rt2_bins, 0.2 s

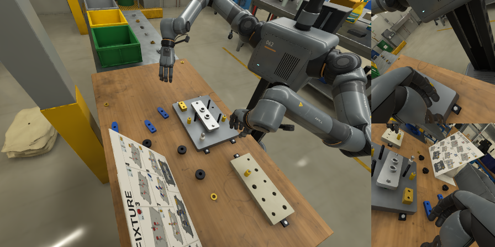R 502 -328 130, 0 0 -100, 71 71 1, 40, tips 17 19 124, 26 75 125, 6 75 124, -15 75 121. L 478 115 122, 1 -1 -100, 64 77 0, 22, tips 16 -27 123, 25 -66 125, 6 -66 124, -14 -67 121. Base. Camera 928 263 626, -45 -46 -76, -77 63 7

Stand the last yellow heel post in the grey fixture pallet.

0 128 128 128 128 128 128 151 128 128 128 128 128 128 128 128 128 128 128 128 145 158 128 127 128 132 197 128 128 128 128 128 128 128 128 128 128 128 128 128 128 128
